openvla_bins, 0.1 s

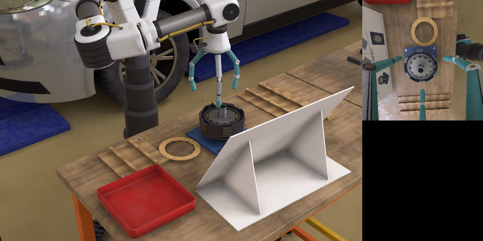R 105 -86 1531, 2 85 53, -6 -53 85, 129, tips 0 -71 199, 62 35 199, -62 35 199. Base. Camera 906, -3 -85 -53

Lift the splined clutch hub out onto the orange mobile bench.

132 129 130 128 126 126 189 128 128 128 128 128 128 128 128 128 128 128 128
